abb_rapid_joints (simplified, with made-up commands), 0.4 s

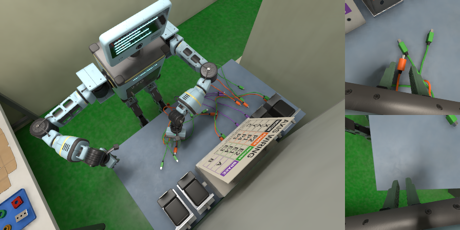R joints 104 88 -82 117 101 -85 -72, 369 -417 144, -4 21 -98, 98 17 0, 15. L joints 110 8 -105 92 64 -52 47, 512 -98 68, 33 -37 -87, -75 -67 0, 31. Torso joints 440. Base. Camera 805 -272 1198, -37 23 -90, 64 76 -7
T_ROB_R: MoveAbsJ [103.8,88.2,-82.4,117.3,100.8,-85.0,-71.5], v10, fine, tool0;
T_ROB_R: g_MoveTo 15.5;
T_ROB_L: MoveAbsJ [109.7,8.3,-104.7,92.2,64.4,-52.4,46.6], v10, fine, tool0;
T_ROB_L: g_MoveTo 31.1;
Set_torso [440.1];
Set_base [0.0,0.0,0.0];

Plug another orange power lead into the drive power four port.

T_ROB_L: MoveAbsJ [108.3,7.6,-105.2,90.8,63.1,-51.6,46.6], v40, fine, tool0;
Set_base [0.0,0.1,0.0];
